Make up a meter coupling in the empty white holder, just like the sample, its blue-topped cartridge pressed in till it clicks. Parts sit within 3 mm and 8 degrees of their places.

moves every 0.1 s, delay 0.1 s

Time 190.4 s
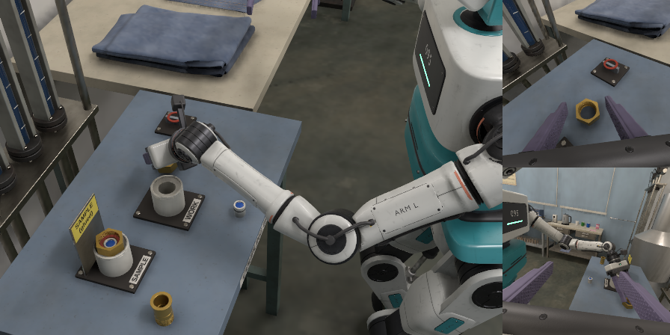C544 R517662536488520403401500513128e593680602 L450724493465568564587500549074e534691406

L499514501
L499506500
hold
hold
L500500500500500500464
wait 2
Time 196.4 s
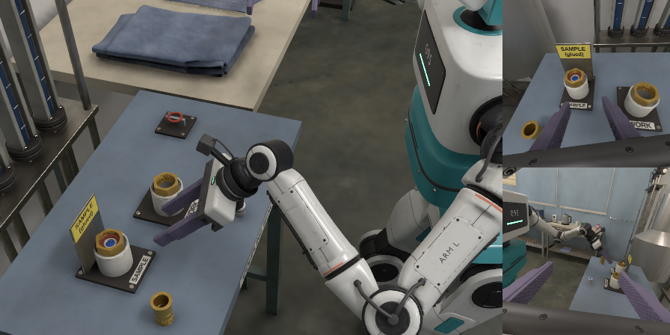C544 R517662536488520403401500513128e593680602 L458708424428569506508499600062e551693369

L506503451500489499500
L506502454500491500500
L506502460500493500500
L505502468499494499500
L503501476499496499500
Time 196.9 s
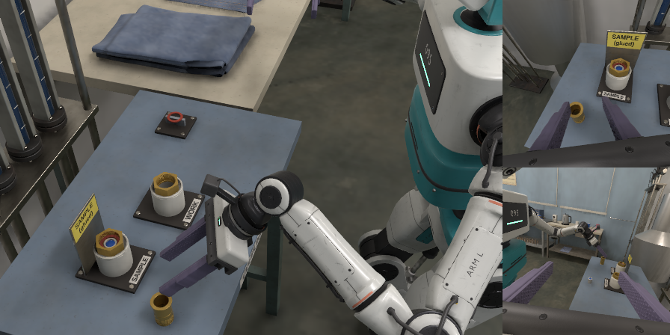C544 R517661536488520403401500513128e593680602 L461709399428569494491499600062e561690357

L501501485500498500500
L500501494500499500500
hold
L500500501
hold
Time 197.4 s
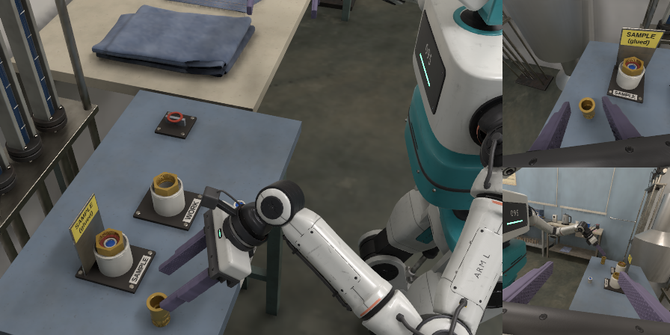C544 R517662536488520403401500513128e593680602 L462709393429570491488500599062e564689354

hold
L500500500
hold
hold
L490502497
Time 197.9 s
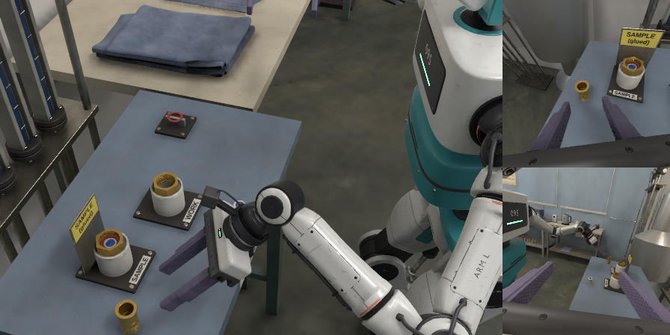C544 R517662536488520403401500513128e593680602 L462709393429570491488500599062e564689354

L478504495500499500500
L470505493500499501500
L467504492
L472503493
L480504495
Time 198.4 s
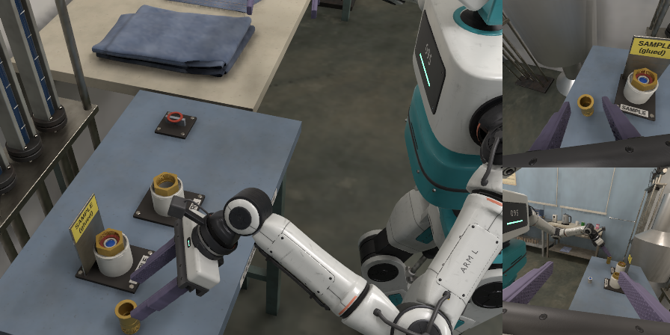C544 R517662536488520403401500513128e593680602 L448712390429570491487500599062e558689359

L490510497
L497516499
L500514500
L500506500
hold
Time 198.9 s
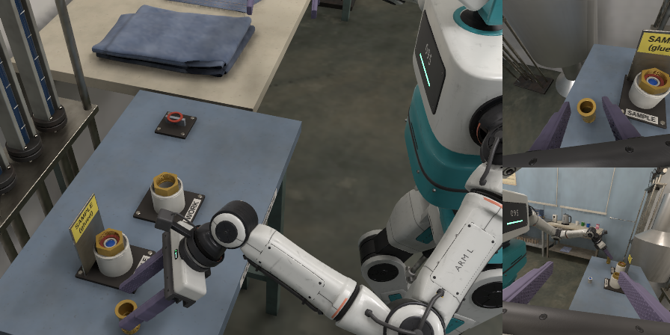C544 R517662536488520403401500513128e593680602 L444717389428569490487500599062e556691362

hold
L500500500500500501466
hold
hold
hold
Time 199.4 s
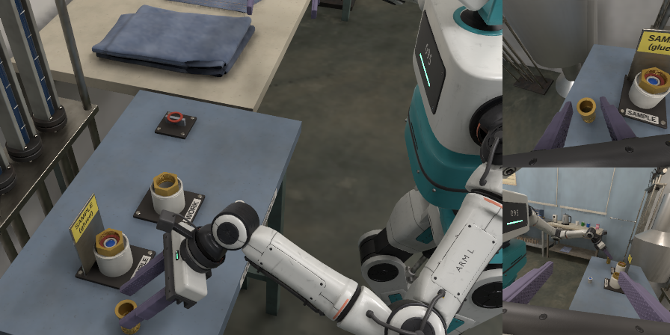C544 R517662536488520403401500513128e593680602 L444718389428569490487500599043e557691361

hold
hold
L500498501
L501491504
L502483509500502500500
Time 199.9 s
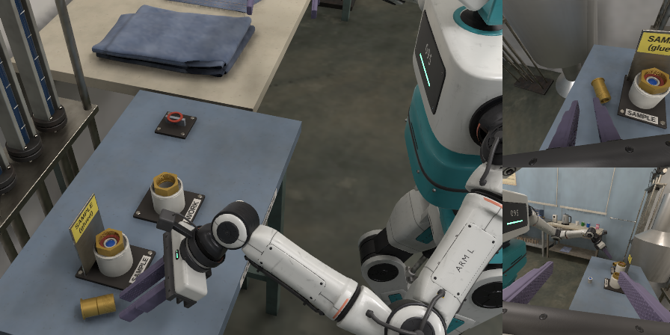C544 R517662536488520403401500513128e593680602 L444717389428569490487500599028e556691361

L505480521500506499500
L508480533500509499500
L510481541500510500500
L511482544500511500500
L511483544500513500500
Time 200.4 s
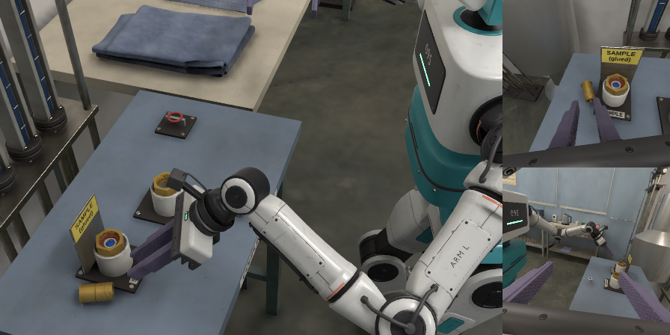C544 R517662536488520403401500513128e593680602 L448706406427569501501500600028e553689363

L511483545500513500500
L512484544500512500500
L511484544500512500500
L510486539500510500500
L509487534501508500500
